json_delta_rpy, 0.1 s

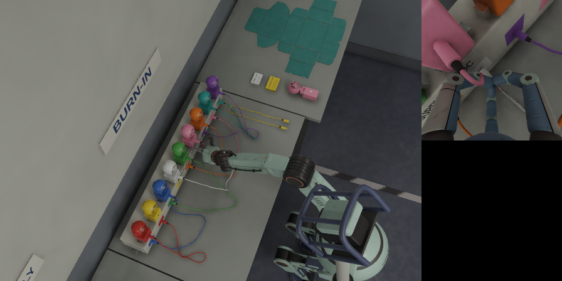R 692 -98 40, 66 -32 -68, -75 -26 -61, 1, tips 0 -6 130, 9 4 134, -9 4 134. Base. Camera 211 709 1868, 22 -42 -88, -92 -40 -4

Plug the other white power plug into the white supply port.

{"arm": {"position": {"x": 2.2, "y": 0.1, "z": -0.3}}}
